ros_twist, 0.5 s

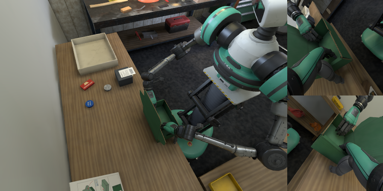R 433 -119 22, 14 5 -99, 6 100 6, 40, tips 15 19 124, 20 75 125, 4 74 125, -12 75 122, -27 77 109. L 404 104 24, 15 15 -98, -3 99 15, 82, tips 15 6 124, 21 -82 125, 4 -100 125, -13 -100 121, -28 -100 105. Base. Camera 687 293 867, -24 -51 -83, -92 40 3

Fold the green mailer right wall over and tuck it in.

right_twist: {linear: {x: 0.000, y: 0.000, z: 0.000}, angular: {x: 0.00, y: 0.00, z: 0.00}}
right_gripper: {position: 0.036}
right_thumb: {thumb_x: 0.000, thumb_y: 0.007, thumb_z: 0.000}
right_index: {index_x: 0.002, index_y: -0.010, index_z: 0.000}
right_middle: {middle_x: 0.000, middle_y: -0.011, middle_z: -0.002}
right_ring: {ring_x: 0.000, ring_y: -0.011, ring_z: 0.000}
right_little: {little_x: -0.001, little_y: -0.009, little_z: 0.000}
left_twist: {linear: {x: 0.000, y: 0.000, z: 0.000}, angular: {x: 0.00, y: 0.00, z: 0.00}}
left_gripper: {position: 0.095}
left_thumb: {thumb_x: 0.000, thumb_y: 0.000, thumb_z: 0.000}
left_index: {index_x: -0.005, index_y: 0.049, index_z: 0.027}
left_middle: {middle_x: 0.002, middle_y: 0.003, middle_z: 0.000}
left_ring: {ring_x: 0.000, ring_y: 0.000, ring_z: 0.000}
left_little: {little_x: 0.000, little_y: 0.000, little_z: 0.000}
cmd_vel: {linear: {x: 0.000, y: -0.001}, angular: {z: -0.003}}
